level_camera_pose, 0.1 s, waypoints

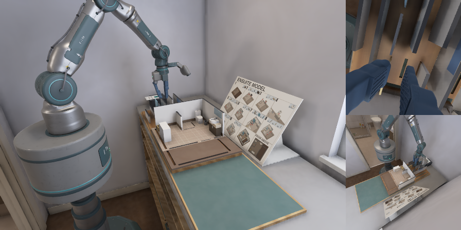R -73 394 1165, 1 100 -1, 95 -1 30, 20. Base. Camera 562, -3 41 91, 100 7 0
R482598541501600499595499530020 B500500500

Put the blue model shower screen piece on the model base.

R474603556501600499595500530020 B500501500
